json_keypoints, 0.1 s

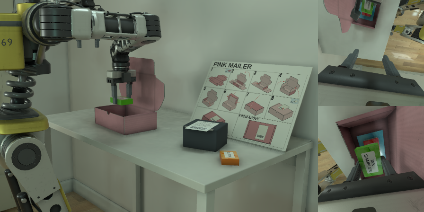R 384 94 910, 0 0 -100, 99 11 0, 54. L 311 260 1126, 0 0 -100, -99 -12 0, 70. Base. Camera -233 -1221 1172, 51 84 -19, 86 -52 0
{"right": {"points": [383.4, 93.7, 1030.4, 346.8, 89.4, 910.3, 420.7, 97.8, 910.5]}, "left": {"points": [310.7, 260.4, 1246.3, 265.8, 254.8, 1126.4, 355.4, 265.6, 1126.3]}, "base": [0.0, 0.0, 0.000]}

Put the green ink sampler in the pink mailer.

{"right": {"points": [385.0, 93.3, 1027.5, 350.1, 89.4, 907.4, 421.0, 97.4, 907.7]}, "left": {"points": [310.9, 260.7, 1246.1, 266.0, 255.1, 1126.2, 355.6, 265.9, 1126.1]}, "base": [-0.1, 0.0, 0.000]}
